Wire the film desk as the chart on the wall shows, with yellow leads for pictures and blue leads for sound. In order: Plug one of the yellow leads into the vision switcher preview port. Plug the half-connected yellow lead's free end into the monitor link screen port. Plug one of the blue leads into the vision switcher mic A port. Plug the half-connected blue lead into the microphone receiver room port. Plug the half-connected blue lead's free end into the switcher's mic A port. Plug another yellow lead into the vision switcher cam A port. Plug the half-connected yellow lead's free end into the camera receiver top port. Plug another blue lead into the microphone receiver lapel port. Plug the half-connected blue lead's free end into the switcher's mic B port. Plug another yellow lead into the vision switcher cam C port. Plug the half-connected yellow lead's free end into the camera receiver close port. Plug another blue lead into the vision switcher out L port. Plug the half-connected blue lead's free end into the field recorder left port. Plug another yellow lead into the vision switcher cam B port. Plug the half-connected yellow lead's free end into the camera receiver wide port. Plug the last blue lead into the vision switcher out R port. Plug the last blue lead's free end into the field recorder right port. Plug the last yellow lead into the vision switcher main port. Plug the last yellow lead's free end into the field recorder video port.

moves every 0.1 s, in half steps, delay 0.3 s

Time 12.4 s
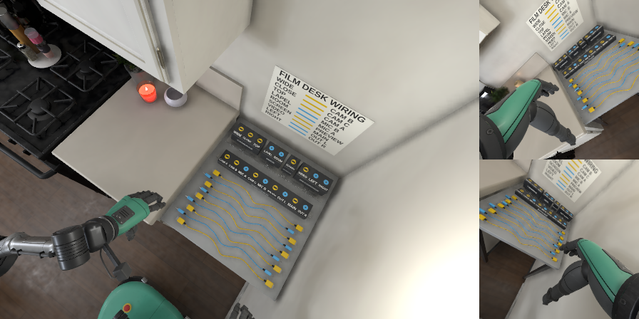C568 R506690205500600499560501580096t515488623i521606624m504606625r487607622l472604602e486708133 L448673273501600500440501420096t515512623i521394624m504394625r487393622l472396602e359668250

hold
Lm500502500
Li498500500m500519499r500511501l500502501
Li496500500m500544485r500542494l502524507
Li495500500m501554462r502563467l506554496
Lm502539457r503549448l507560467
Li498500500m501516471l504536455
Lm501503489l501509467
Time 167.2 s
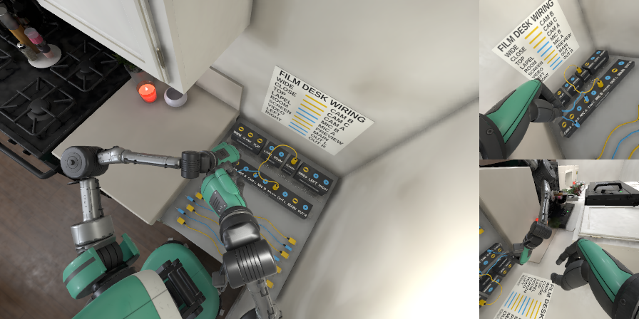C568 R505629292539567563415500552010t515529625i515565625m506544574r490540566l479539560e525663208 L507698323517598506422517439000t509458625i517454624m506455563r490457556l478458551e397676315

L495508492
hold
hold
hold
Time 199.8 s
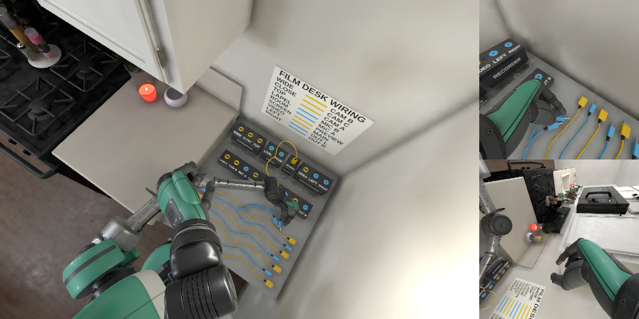C568 R490610284539567564415499552010t515529625i515565625m506544574r490540566l479539560e509643198 L566742280498580440409473469000t509450620i519462620m506455564r490459557l478459552e460694301

L486516521531508487500t505511503r500500502l500500502
L489522517531508489500t502504501r500500502l501501503e481476508
L491526513529508488500
L493526507519506492500l500500501
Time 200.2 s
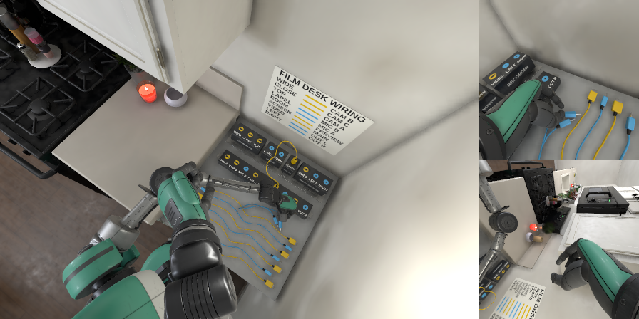C568 R490610284539567564415499552010t515529625i515565625m506544574r490540566l479539560e509643198 L564743285501590456405487470000t512462623i517445625m506457574r490460564l478460557e455690305

L496520504t501500500i499500500
L500514502
L500512502t502500500i499500499
Lt501500500
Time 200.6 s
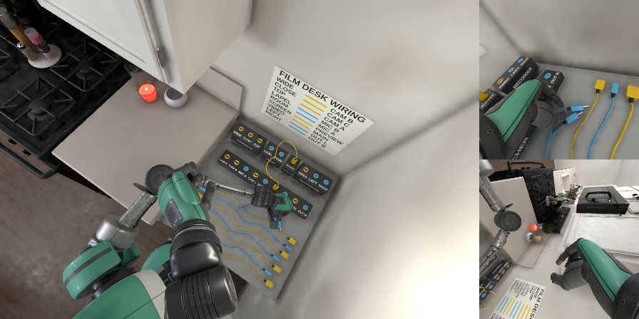C568 R490610284539567564415499552010t515529625i515565625m506544574r490540566l479539560e509643198 L562749288507596475403501474001t514465624i517441626m506457574r490460566l479461559e452687306

hold
Lt500498500i500502500
Lt500496500i500503500
Li500504500
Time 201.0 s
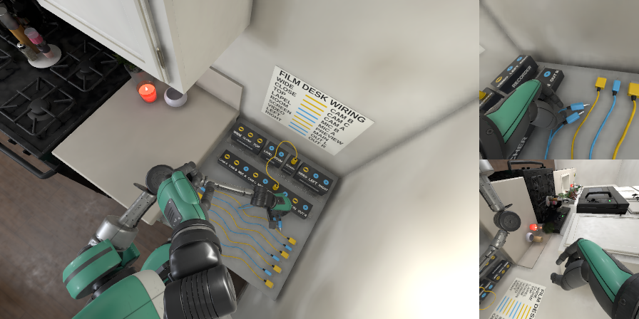C568 R489610284539567564415499552010t515529625i515565625m506544574r490540566l479539560e509643198 L562751289507596475403501474001t515465624i516442625m506457574r490460566l479461559e452688306

Lt500496500i500504500
Lt500496500i501504500
Lt500495500i501505500
Lt500494500i501505499
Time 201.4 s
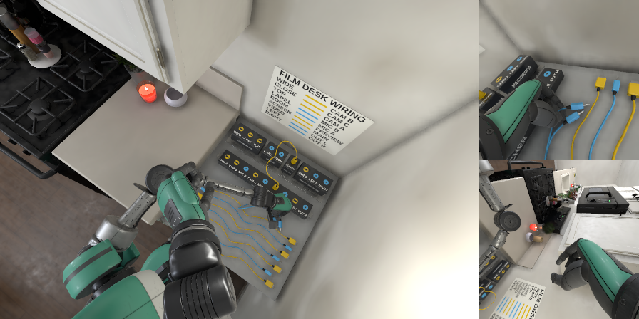C568 R489610284539567564415499552010t515529625i515565625m506544574r490540566l479539560e509643198 L562751289507596475403501474000t515463624i516445625m506457574r490460566l479461559e452688306

Lt500493499i501506498
Lt500492499i501507498
Lt500493498i501507498
Lt501487495i502514495m500500497r500500498l500500498
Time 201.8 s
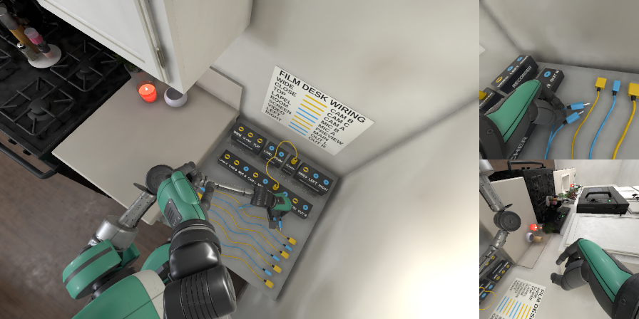C568 R489610284539567564415499552010t515529625i515565625m506544574r490540566l479539560e509643198 L562751289507596475403501474000t515461626i517446626m506457574r490460566l479461559e452688306

Lt501480492i503521492r500500497l501500497
L500504498t502479491i504521491m500500497r500500497
L500498498m500500497r500500497l501499497
L500492498m500500497r500500497
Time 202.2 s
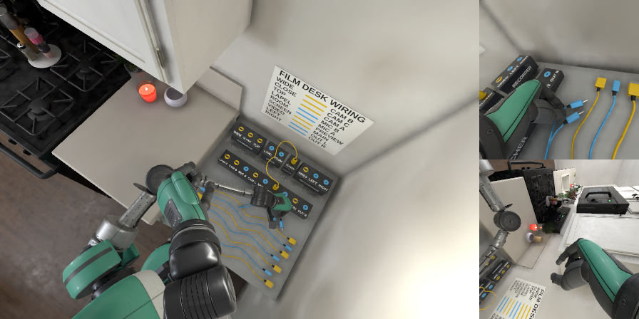C568 R489610284539567564415499552010t515529625i515565625m506544574r490540566l479539560e509643198 L562751289507596475403501474000t515461625i517446626m506457573r490460565l478461558e452688306

L500482500i504520492m500500497r500500497l500500498
L500472500t501484495i503515495m500500497r500500497l500500498
L500462500t501488497i502510497m500500497l500500498
L500458500t500487496m500500497r500499498l500499498
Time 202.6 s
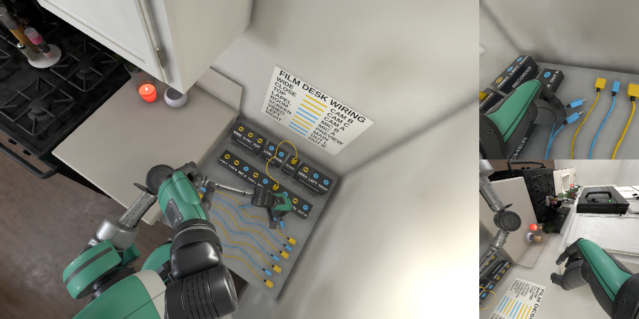C568 R490610284539567564415499552010t515529625i515565625m506544574r490540566l479539560e509643198 L562750289507596475403500474000t515461625i516447626m506457569r490460561l479460555e452688306

L500460500e496478496
L500466500m500499498r500499499l500499499
L500480500r499499499
hold
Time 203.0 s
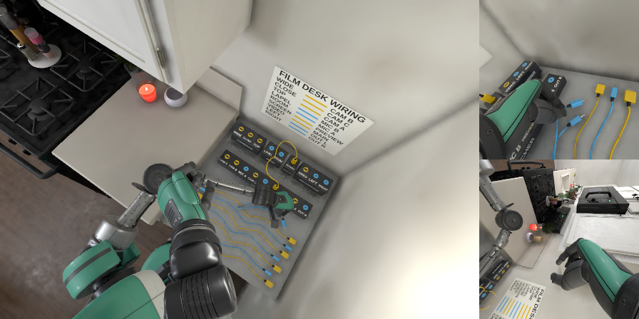C568 R489610284539567564415499552010t515529625i515565625m506544574r490540566l479539560e509643198 L562743289507596475403500474000t516461626i517447626m506457565r490460559l479460552e451685306

L500498500r500499499
Lr500499499
L498496498
L488490497500506502500
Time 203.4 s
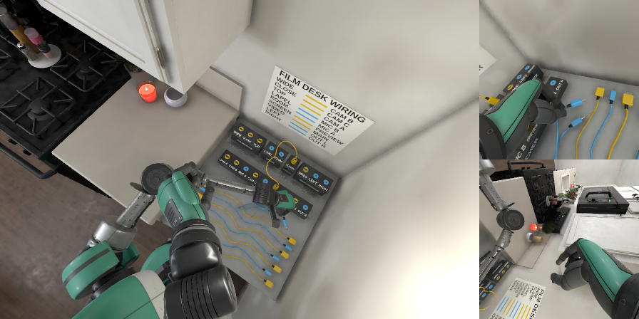C568 R490610284539567564415499552010t515529625i515565625m506544574r490540566l479539560e510643198 L562739289507596475403500474000t516461626i517448626m506456564r490459557l478459552e451683306

L478480494500512502500
L464468493500522504500
L453460490500528504500
L447456489500532504500i501511496
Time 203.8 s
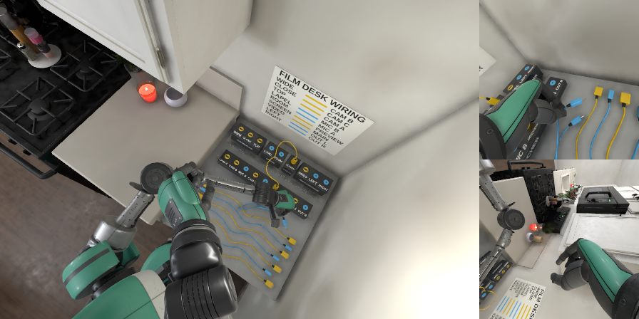C568 R490610284539567564415499552010t515529625i515565625m506544574r490540566l479539560e510643198 L560737288506596474403500477000t516461626i517448626m506456564r490458557l478459551e450682306

L447456491499532506500t501485495i502513496
L448460494499534506500t501483494i502515494r500499499
L450464498499534506500t501481493i503516493m500499499
L454472502499534506500t501478493i503518493
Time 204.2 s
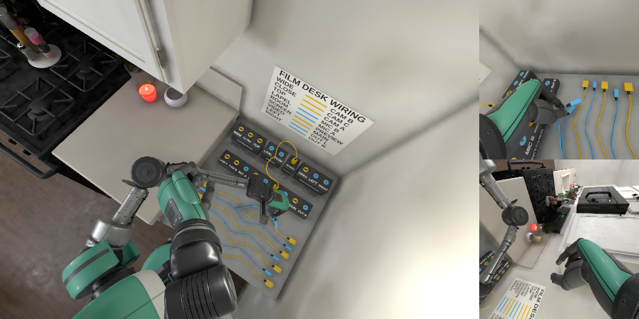C568 R490610284539567564415499552010t515529625i515565625m506544574r490540566l479539560e510643198 L552730287499597474400498494000t515461626i517447626m506456564r490458557l478459551e444682310

L457480508499532506500t501476492i503520492e492500505
L461488515499532506500t500477492i501521491l500499499
L464494519501532506500t500479492i501519492
L466498523501530506500t500485495i501514495
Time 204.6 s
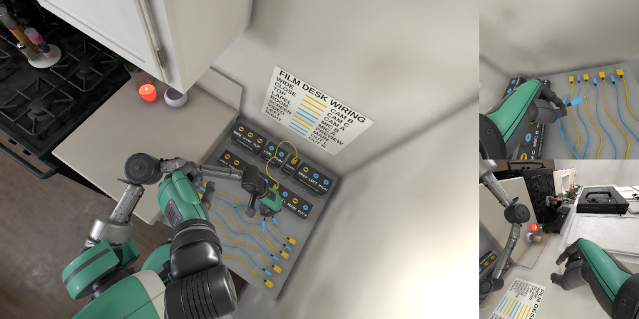C568 R490610284539567564415499552010t515529625i515565625m506544574r490540566l479539560e510643198 L541723286490597476402494518000t517461626i519447626m506455563r490457556l478459551e439683312

L468502525502530504500t500487496i501513496
L468502525504530504500i501512496
L466504525504530502500i502512496l500500501
L466506523504530502500m500501501
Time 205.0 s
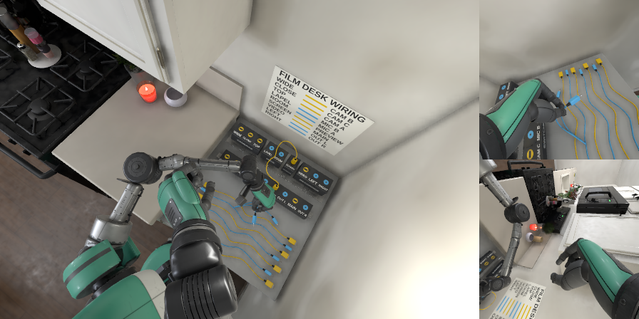C568 R490610284539567564415499552010t515529625i515565625m506544574r490540566l479539560e509643198 L532722291480596481410490542000t515460626i517447626m506455563r490457556l478458551e437684313

L466506525504530502500r500500501l501501501e496500502
L466506525506530502500
L466506525506530501500
L466508525506532501500
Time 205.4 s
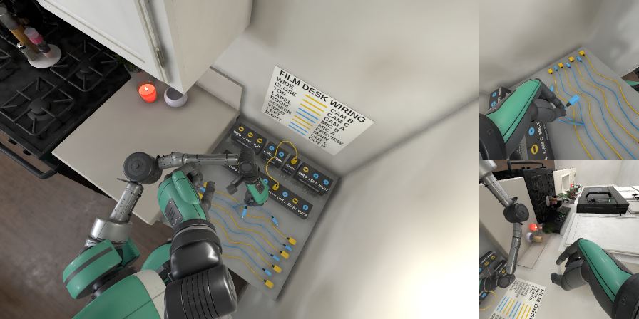C568 R490610284539567564415499552010t515529625i515565625m506544574r490540566l479539560e509643198 L524723296476596489421487560000t515460626i516447626m506455563r490457556l478458551e437687314

L464508527506532501500
L464510527506534501500
L464510525506536501500
L464512525506538501500e492498501
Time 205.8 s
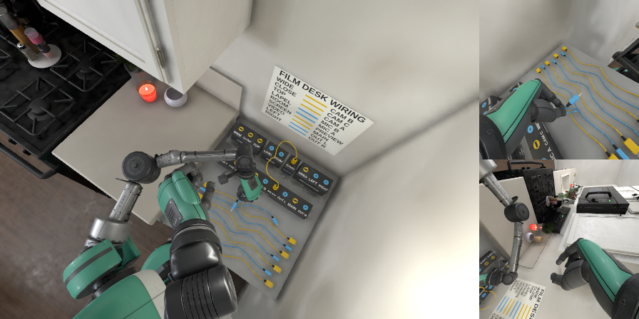C568 R490610284539567564415499552010t515529625i515565625m506544574r490540566l479539560e509643198 L517724302474596499437484576000t515460626i517447626m506456564r490457557l479459552e435687315

L464510527504536498500
L468508523504530498500
L474510520504526500500
L480508518502522500500
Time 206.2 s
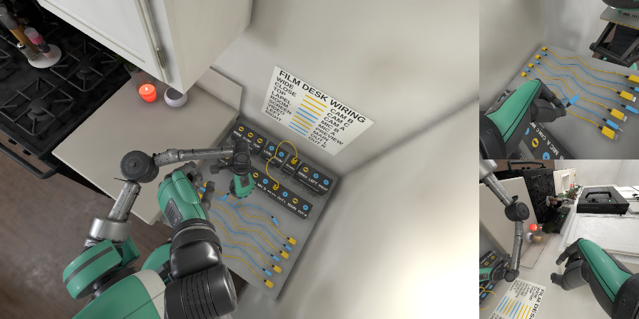C568 R489610284539567564415500552010t515529625i515565625m506544574r490540566l479539560e509643198 L509727308475596510459480589000t515460626i517447626m506456564r490457557l479459552e433688316

L480508518502520500500
L478510522504520498500
L478514526504522498500
L478516526502522500500
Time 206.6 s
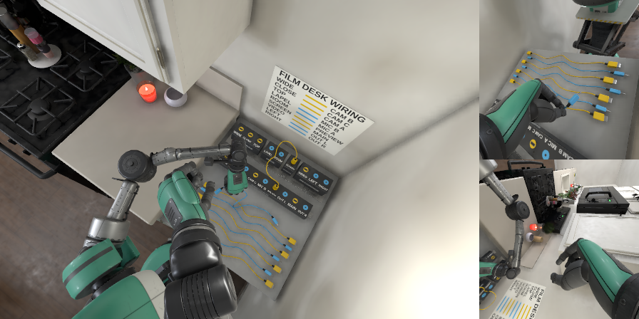C568 R490610284539567564415499552010t515529625i515565625m506544574r490540566l479539560e510643198 L504729313479596516476479595000t515460626i517447626m506456564r490457557l479459552e431689316

L478516528502522500500
L473524538502524498500
L468534547504530498500e482504504
L474542546502528498500e488506503
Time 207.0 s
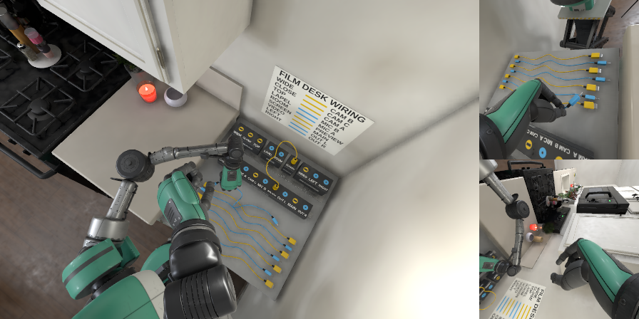C568 R489610284539567564415499552010t515529625i515565625m506544574r490540566l479539560e510643198 L499732319483596522491477597000t515460626i517447626m506456564r490457557l479459552e429690317

L485544539502522500500i502513496e498514502
L500550524502512500500i502512496
L511550511502506500500
L516542503
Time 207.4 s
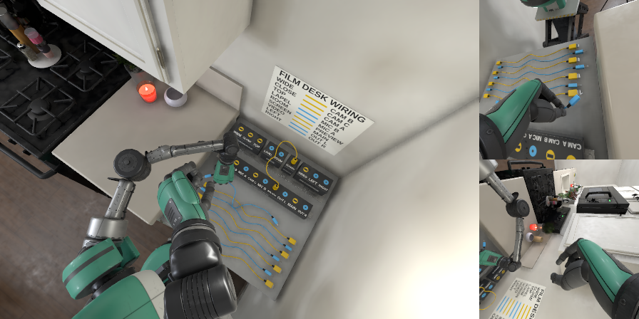C568 R489610284539567564415499552010t515529625i515565625m506544574r490540566l479539560e509643198 L494739328489596526509475596000t515460626i517447626m506456564r490457557l479459552e426692318

L514534497t500487496
L510518497
L504506498
Lt500486496i501513496
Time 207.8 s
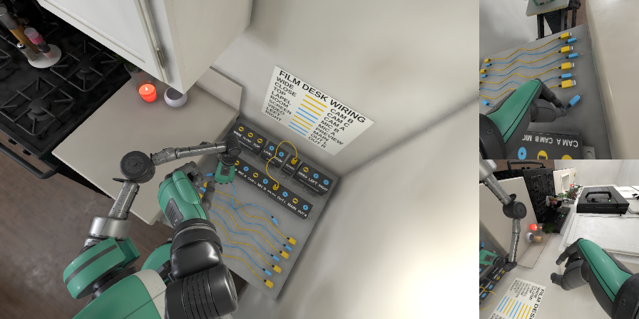C568 R490610284539567564415499552010t515529625i515565625m506544574r490540566l479539560e509643198 L496750331490596527514474596000t516460626i517447626m506456564r490457557l479459552e429696318

hold
Lt501484495i503514495r500500499
Lt501483494i503517494m500499499
Lt501484494i503516494m500499500
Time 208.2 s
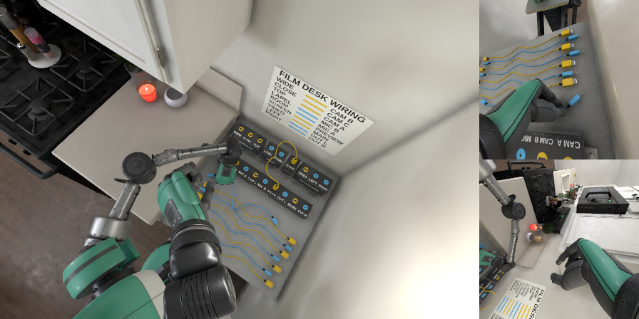C568 R489610284539567564415499552010t515529625i515565625m506544574r490540566l479539560e509643198 L497751330490596527514474596000t515460626i516447626m506456564r490457557l479459552e430697318

Lt500493497i501508497m500501504r500501502l500500501
Lt500502498i499497499m500500507r500502507l501502506
Lt499506498i498492499m500501509r500502508l500501504
Lt499507499i498492499m500501507r500501506
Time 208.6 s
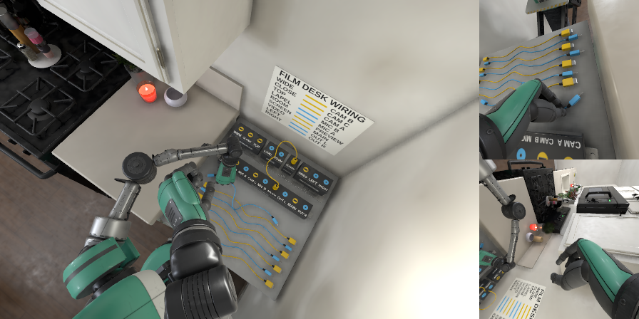C568 R490610284539567564415499552010t515529625i515565625m506544574r490540566l479539560e509643198 L497751330490596527514474596000t516461626i518448626m506455563r490457556l479459552e430697318

Lt499506500i498492500m500500502r500501503l500500502
Lt499502500i498493501m500500501r500500502
Li499493501
L500492498t500503500i498489501l500500502
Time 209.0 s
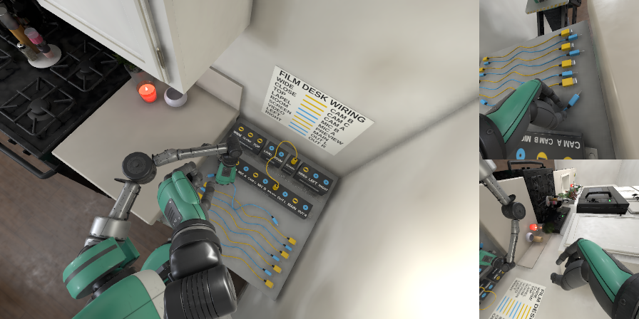C568 R489610284539567564415499552010t515529625i515565625m506544574r490540566l479539560e509643198 L497751330490596527514474596002t515466624i516443624m506457573r490460565l478460556e430697318

L500474500i498488501
L500454500i498492501
L500436500i500502501l500501501e502472496
L500436498500498500500i500505500e504470496
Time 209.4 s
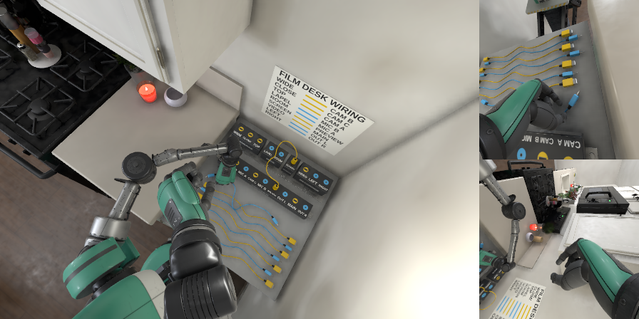C568 R490610284539567564415499552010t515529625i515565625m506544574r490540566l479539560e509643198 L497750330490596527514474596009t515469624i515434625m506456574r490460566l479460559e430697318

L502448496500496500500i501505500
L507464493498492502500
L513466491498488502500
L515468485498484504500
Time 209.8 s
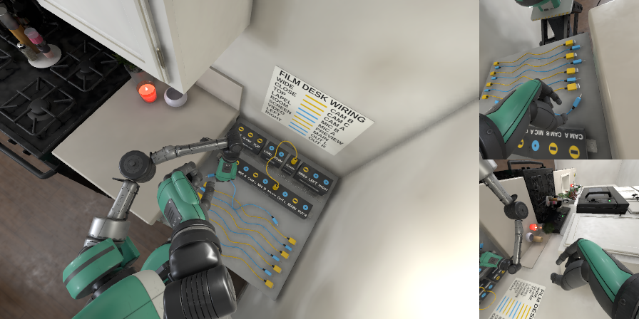C568 R489610284539567564415499552010t515529625i515565625m506544574r490540566l479539560e509643198 L497738330490596527513474596011t515471624i515434626m507456574r490460566l478461560e431692317

L518470481498480504500
L522474478498476504500
L526476476498472504500
L528476474496470504500
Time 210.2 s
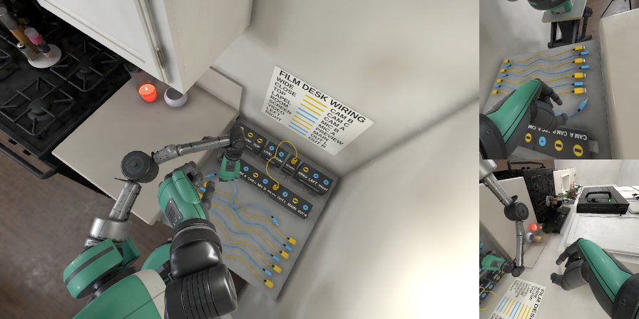C568 R490610284539567564415499552010t515529625i515565625m506544574r490540566l479539560e509643198 L499731328485596524504476597010t515471624i515435626m507456574r490460566l478461560e433690316

L530478472496468504500
L533480471494466505500e521488488
L533482469494462505500
L531484470494464503500
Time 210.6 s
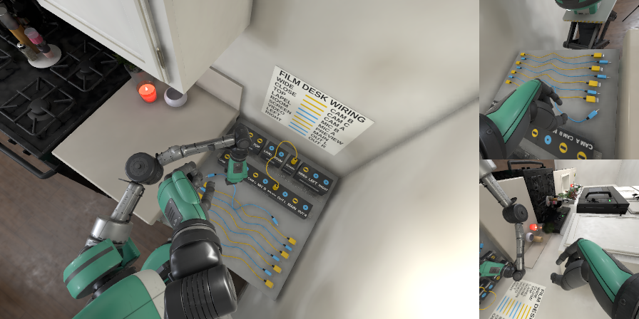C568 R490610284539567564415499552010t515529625i515565625m506544574r490540566l479539560e509643198 L505726322478596518484479596010t515471624i515435626m507456574r490460566l478461560e437688314

L524490478496472502500
L519492484496478502500
L517492485496478502500
L517494485496478502500
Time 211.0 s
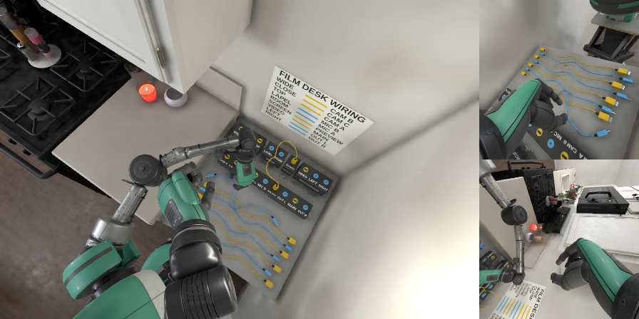C568 R490610284539567564415499552010t515529625i515565625m506544574r490540566l479539560e509643198 L511722316472596507461482590010t515471624i515435626m507456574r490460566l478461560e441687312

L517494485496478502500
L515494485494478501500
L515494485494478501500
L515496485494478501500
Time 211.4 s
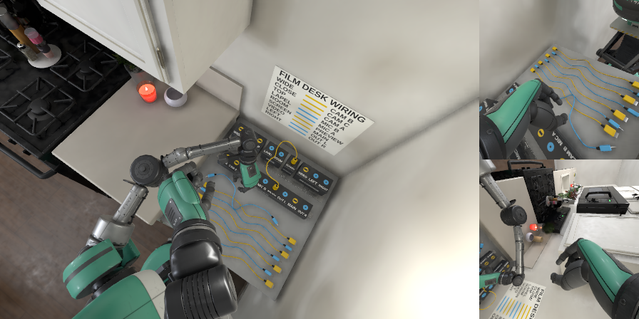C568 R490610284539567564415499552010t515529625i515565625m506544574r490540566l479539560e509643198 L515721312470595499447484583010t515471624i515435626m507456574r490460566l478461560e442687312

L515496487496476502500
L515496487496476502500e492496503
L515496487494476501500e492496503
L515498487494476499500e490498505
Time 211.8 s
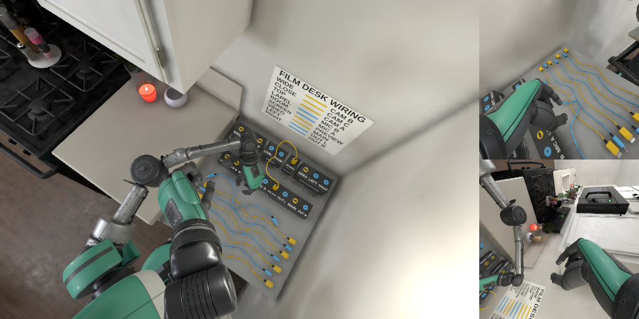C568 R490610284539567564415499552010t515529625i515565625m506544574r490540566l479539560e509643198 L519720309469595490435486574010t515471624i515435626m507456574r490460566l478461560e442687312

L515498489494476499500
L513498489494478499500
L511500491494476501500
L513498491494476499500
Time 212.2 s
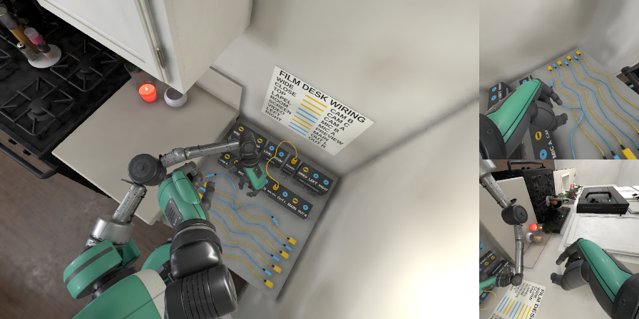C568 R490610284539567564415499552010t515529625i515565625m506544574r490540566l479539560e509643198 L522719306471594481422489562010t515471624i515435626m507456574r490460566l478461560e440687313

L513500491492476499500
L511500493492476499500
L511500493494476499500
L511500493494476499500
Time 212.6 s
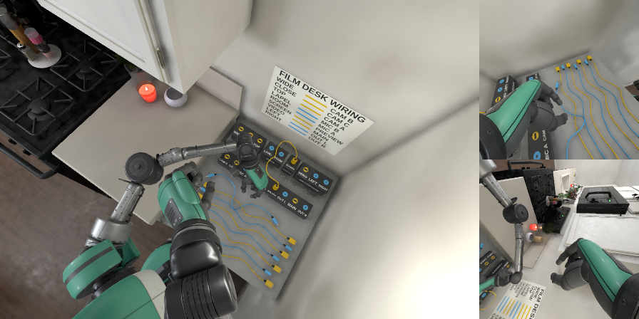C568 R490610284539567564415499552010t515529625i515565625m506544574r490540566l479539560e509643198 L525719304475593472413491548010t515471624i515435626m507456574r490460566l478461560e438687314

L511500493492476499500
L511502493492478497500e481498506
L510502495494478498500
L510502495494476499500
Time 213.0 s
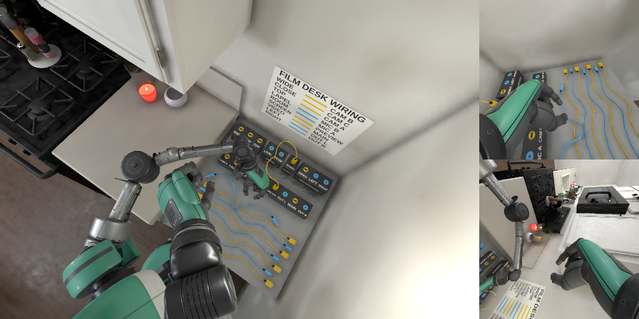C568 R490610284539567564415499552010t515529625i515565625m506544574r490540566l479539560e509643198 L528719302481591463406493533010t515471624i515435626m507456574r490460566l478461560e434688315

L510502495492476499500
L511504493492478497500
L511504493494478498500
L510504495494478498500
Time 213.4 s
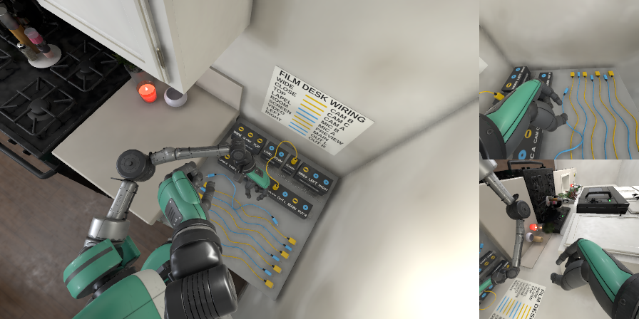C568 R490610284539567564415499552010t515529625i515565625m506544574r490540566l479539560e509643198 L530720301487589456402495519010t515471624i515435626m507456574r490460566l478461560e430688317

L512504495494478498500
L512504495492480497500
L510504495492480497500
L513508493492476497500e488490501
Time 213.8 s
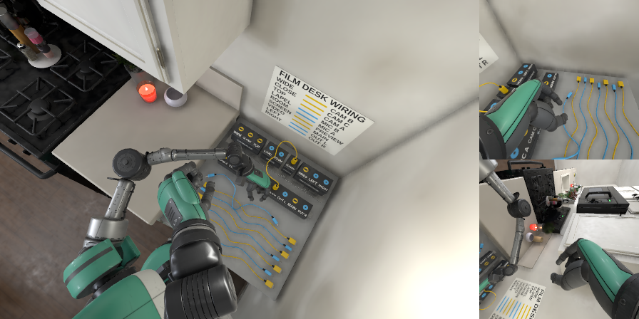C568 R490610284539567564415499552010t515529625i515565625m506544574r490540566l479539560e509643198 L533720299496587451400497502010t515471624i515435626m507456574r490460566l478461560e427689318

L517510491490470497500
L521512492490464495500
L521518490490464495500
L523518490490468495500
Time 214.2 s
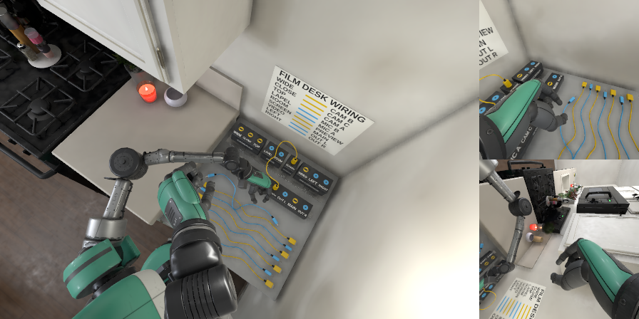C568 R490610284539567564415499552010t515529625i515565625m506544574r490540566l479539560e509643198 L536722298508583445401499484010t515471624i515435626m507456574r490460566l478461560e425688318

L523520490490472495500
L521520488492476495500
L521522488494478496500
L521524490494482498500
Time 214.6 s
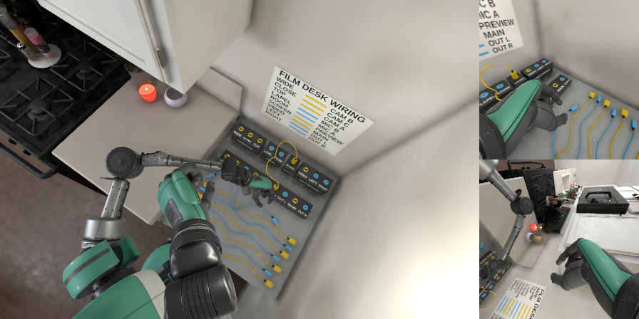C568 R490610284539567564415499552010t515529625i515565625m506544574r490540566l479539560e509643198 L542725296524579443408500460010t515471624i515435626m507456574r490460566l478461560e422686318

L519526490494486498500e521482492
L519532490496490498500e521488492
L517544489e529498492
L515552489500498500500e527506494
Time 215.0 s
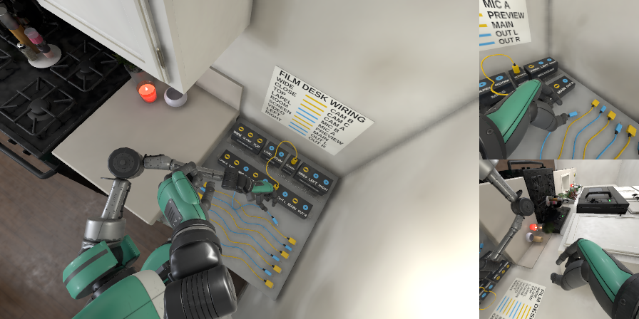C568 R489610284539567564415499552010t515529625i515565625m506544574r490540566l479539560e509643198 L547730294535575444415500448010t515471624i515435626m507456574r490460566l478461560e425684317

L511548493
L506536497
L502518498
hold
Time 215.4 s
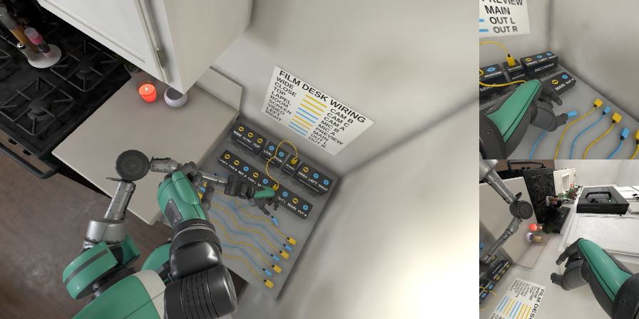C568 R489610284539567564415499552010t515529625i515565625m506544574r490540566l479539560e509643198 L550738292537574444417500445010t515471624i515435626m507456574r490460566l478461560e430683316

hold
L505506490
L511514483
L516522477
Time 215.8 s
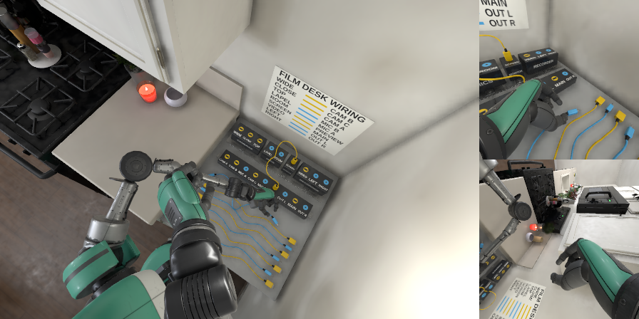C568 R490610284539567564415499552010t515529625i515565625m506544574r490540566l479539560e509643198 L551743291537574444417500445010t515471624i515435626m507456574r490460566l478461560e432684315

L518528477
L514532481502500502500e520526498
L509530487e514532501
L505524492e510516499
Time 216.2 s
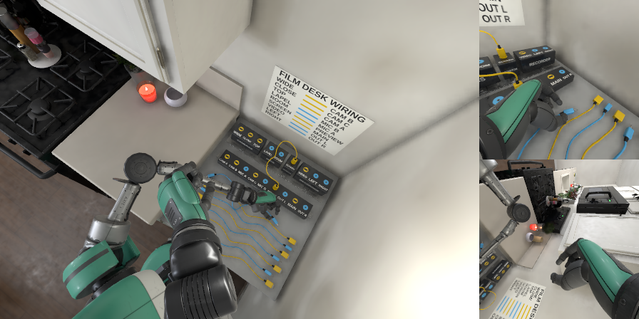C568 R490610284539567564415499552010t515529625i515565625m506544574r490540566l479539560e509643198 L554747288537574444417500445010t515471624i515435626m507456574r490460566l478461560e435684314

L502516496e508510499
L500516496t499498500i500503500e504510500
Lt499497500i500505500e502506500
Lt499496500
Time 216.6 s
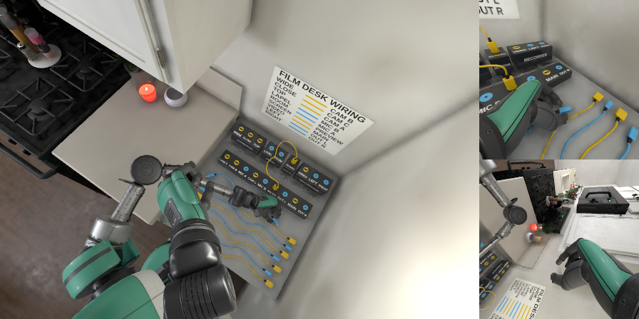C568 R489610284539567564415500552010t515529625i515565625m506544574r490540566l479539560e509643198 L556751286537575445417500445009t516471624i516436625m507456574r490460566l478461560e439688314

Lt498496500i500506500
Lt498496500i500506500
Lt498495500i500506500
Lt498495500i500508499
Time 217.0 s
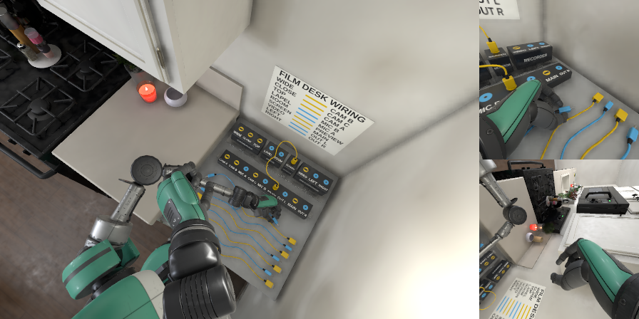C568 R489610284539567564415499552010t515529625i515565625m506544574r490540566l479539560e509643198 L556751286538574445417501444005t517468624i516439626m506456574r490460566l478461560e439689314

Lt499494498i501509497l501500499
Lt500482493i503521491m500500498r500500497l501499498
Lt502471486i506530484m500500497l501500497
Lt503468485i507532483m500500497r500500497l501500497
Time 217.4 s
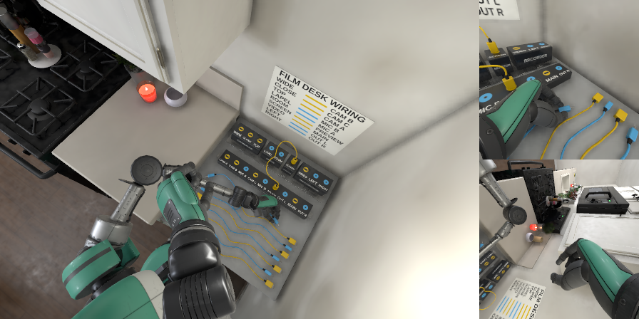C568 R489610284539567564415500552010t515529625i515565625m506544574r490540566l479539560e509643198 L556751285538574445417501444002t517466625i516442627m506456574r490460566l478461560e439689314

L496508498t502469485m500500497r500500497
L496502498m500500497r500500497l500500497
L498492498m500500497r500500497
L498482498
